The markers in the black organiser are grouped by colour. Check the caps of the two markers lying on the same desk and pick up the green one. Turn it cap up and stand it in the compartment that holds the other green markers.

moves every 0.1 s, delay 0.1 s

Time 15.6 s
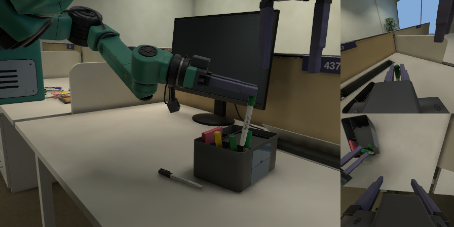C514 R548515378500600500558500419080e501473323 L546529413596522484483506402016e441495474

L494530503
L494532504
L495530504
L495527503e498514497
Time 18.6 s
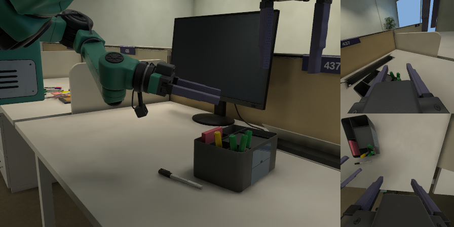C514 R548515378500600500558500419080e501473323 L528533416596522484483506402053e431497483

hold
hold
hold
hold
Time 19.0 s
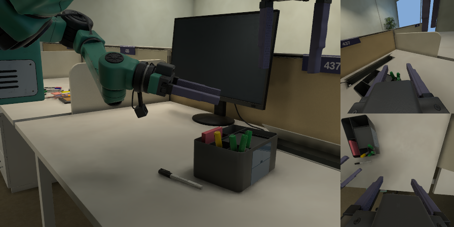C514 R548515378500600500558500419080e501473323 L528533416596522484483506402053e431497483

hold
hold
hold
hold
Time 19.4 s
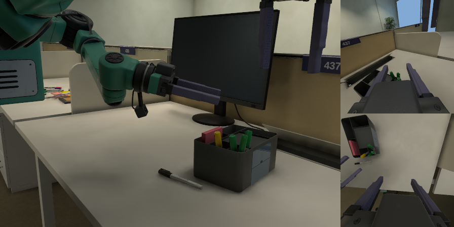C514 R548515378500600500558500419080e501473323 L528533416596522484483506402053e431497483

done
